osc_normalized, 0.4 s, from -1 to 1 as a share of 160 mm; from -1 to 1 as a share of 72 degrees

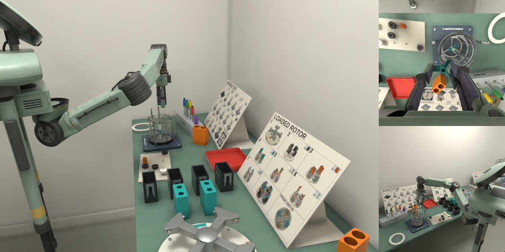R 720 80 234, 0 0 -100, 33 94 0, 38. Base. Camera 168 -1134 624, 47 81 -36, 86 -51 -3

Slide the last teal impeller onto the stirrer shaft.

[-0.004, 0.266, -0.047, 0.000, 0.000, 0.000, 0.46, 0.000, 0.000, 0.000]
